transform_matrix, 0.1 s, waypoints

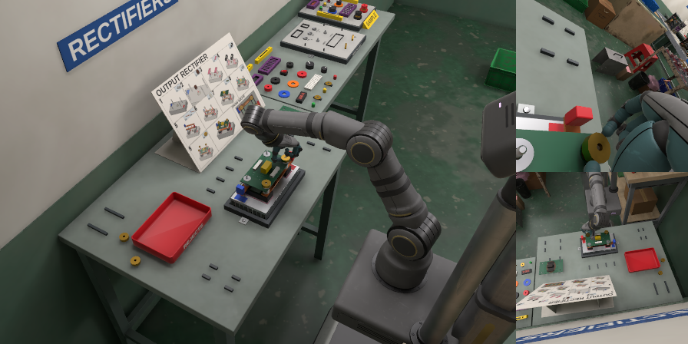R 471 -115 104, 1 1 -100, -66 -75 -2, 18, tips 13 18 91, 14 60 91, 5 38 53. Base. Camera 65 777 1032, 35 -62 -71, -87 -49 0
matrix: 0.750 -0.662 0.014 0.471 -0.662 -0.750 0.014 -0.115 0.001 -0.020 -1.000 0.104; gripper: 0.018; thumb: 0.013 0.018 0.091; index: 0.014 0.060 0.091; middle: 0.005 0.038 0.053
base: 0.000 0.000 0.000

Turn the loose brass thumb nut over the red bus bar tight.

matrix: 0.996 -0.086 -0.001 0.471 -0.086 -0.996 0.002 -0.116 -0.001 -0.002 -1.000 0.105; gripper: 0.021; thumb: 0.013 0.016 0.090; index: 0.014 0.062 0.091; middle: 0.005 0.036 0.059
